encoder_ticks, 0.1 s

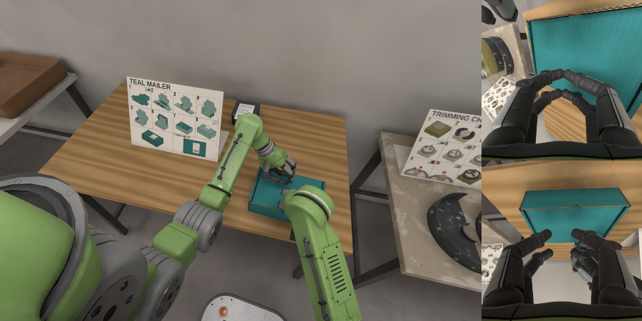R joints -32 -41 67 89 18 -107 -28, 451 -46 957, 52 0 -86, -1 100 0, 29, tips 18 -23 147, 18 23 146, -18 23 147, -18 -23 147. L joints -6 11 34 60 77 -122 -34, 556 2 914, 1 -57 -82, -1 82 -57, 0, tips 18 9 143, 18 -4 144, -18 -6 144, -18 7 143. Torso joints 749. Base. Camera 97 22 1587, 57 19 -80, 31 -95 0
1683,1582,2811,3066,2258,825,1733,29,18,-23,147,18,23,146,-18,23,147,-18,-23,147,1978,2170,2432,2736,2924,663,1660,0,18,9,143,18,-4,144,-18,-6,144,-18,7,143,749,0,0,2048

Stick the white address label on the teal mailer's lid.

1681,1577,2812,3071,2257,824,1735,30,18,-23,147,18,23,146,-18,23,146,-18,-23,147,1977,2164,2437,2741,2927,659,1664,0,18,-18,126,18,32,114,-18,30,115,-18,-29,115,749,41,7,2048
